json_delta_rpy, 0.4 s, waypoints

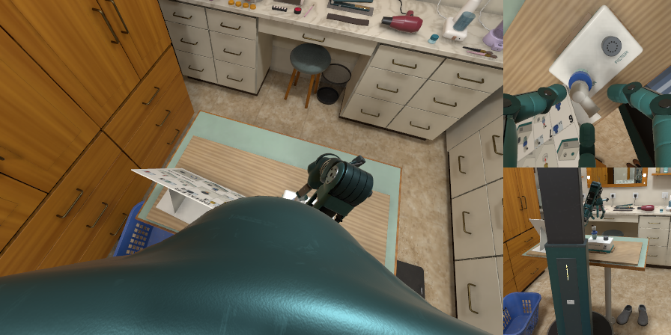R 349 -138 285, 0 0 -100, -100 -4 0, 50, tips 0 -34 152, 29 17 152, -29 17 152. Base. Head 9 63. Camera 93 10 894, 45 7 -89, 15 -99 0

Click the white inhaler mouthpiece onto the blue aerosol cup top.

{"done": true}
